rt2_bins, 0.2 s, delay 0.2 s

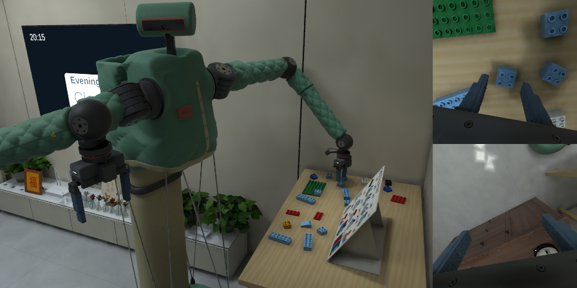R 440 -593 538, 0 0 -100, 0 100 0, 110. L 432 823 52, 0 0 -100, 9 100 0, 50. Base. Camera 1145 -990 970, -62 70 -35, 76 65 -4

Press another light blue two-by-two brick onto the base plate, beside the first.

0 128 128 128 128 128 128 0 128 128 120 128 128 128 138 128 128 128
